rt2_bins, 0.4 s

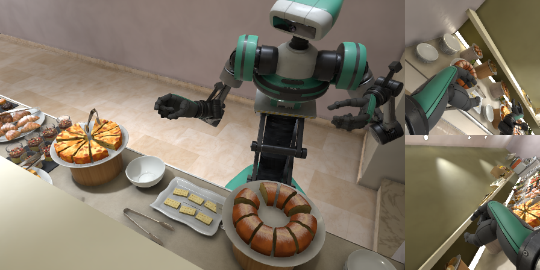R 553 -399 363, 97 -18 14, -22 -91 34, 21, tips 15 21 124, 16 71 125, 6 44 74, -10 40 66, -21 39 59. L 449 102 364, 19 -97 -12, -93 -22 29, 31, tips 15 -24 124, 24 -70 126, 6 -70 125, -10 -40 66, -21 -39 60. Camera 1218 -126 809, -78 -18 -60, -23 97 0

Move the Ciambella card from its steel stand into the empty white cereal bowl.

0 156 143 84 101 125 177 218 128 132 129 127 129 129 128 128 128 128 128 128 128 128 128 128 128 128 128 128 128 180 128 126 128 128 128 128 129 128 128 128 128 128 128 128 129
